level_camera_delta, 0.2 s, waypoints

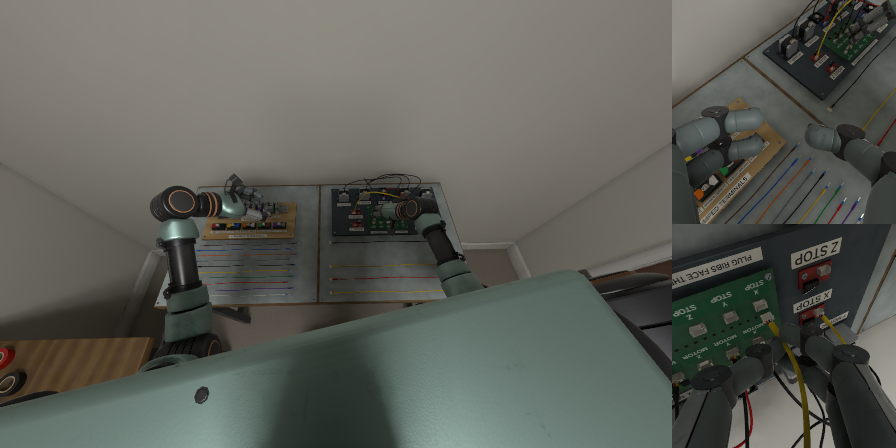R 159 731 477, -38 81 45, -90 -44 2, 0, tips 0 -7 147, 12 4 149, -12 1 147. L -212 544 391, 55 67 50, 68 0 -74, 29, tips 0 24 130, 12 -23 130, -12 -23 130. Base. Camera 812, 0 86 51, 100 0 0

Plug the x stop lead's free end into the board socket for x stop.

R499507498499505501500t500507497i500492497m500496498 L500500500500500500501t500500500i500500500m500500500 B500500500
